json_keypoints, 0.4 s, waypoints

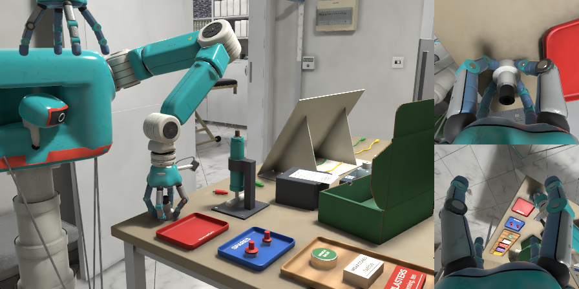R 418 27 410, 0 0 -100, 0 100 0, 126, tips 0 -73 123, 72 0 123, 0 72 123, -72 0 123. L 367 241 15, 0 1 -100, 68 73 1, 35, tips 0 24 122, 24 0 122, 0 -24 123, -24 0 123. Camera 1216 -155 410, -82 53 -23, 54 84 0
{"right": {"points": [418.3, 26.7, 530.1, 418.2, -46.3, 410.1, 418.2, 99.8, 410.2], "thumb": [0.0, -72.5, 123.2], "index": [72.4, 0.0, 123.3], "middle": [0.0, 72.4, 123.3], "ring": [-72.4, 0.0, 123.3]}, "left": {"points": [366.7, 239.8, 134.6, 385.9, 260.6, 14.9, 348.6, 220.7, 14.4], "thumb": [0.0, 24.4, 122.4], "index": [24.2, 0.0, 122.5], "middle": [0.0, -23.7, 122.7], "ring": [-23.8, 0.0, 122.7]}}

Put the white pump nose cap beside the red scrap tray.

{"right": {"points": [418.1, 26.9, 530.3, 418.1, -46.1, 410.2, 418.1, 100.0, 410.3]}, "left": {"points": [366.4, 239.4, 134.6, 387.2, 259.7, 15.0, 347.4, 221.6, 14.3], "thumb": [0.0, 25.5, 122.4], "index": [25.3, 0.0, 122.5], "middle": [0.0, -24.8, 122.7], "ring": [-25.1, 0.0, 122.8]}}
